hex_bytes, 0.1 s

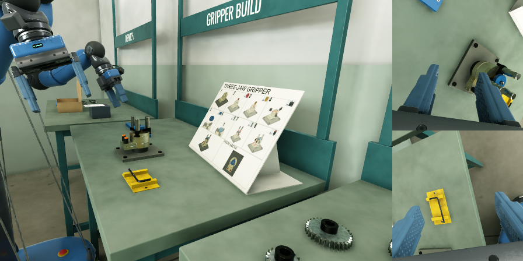R -284 66 511, 39 91 -15, -86 30 -42, 94. L -306 131 975, 45 88 -13, 70 -44 -56, 50. Base. Camera 305, 1 24 97, 100 -3 0

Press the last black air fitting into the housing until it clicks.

done
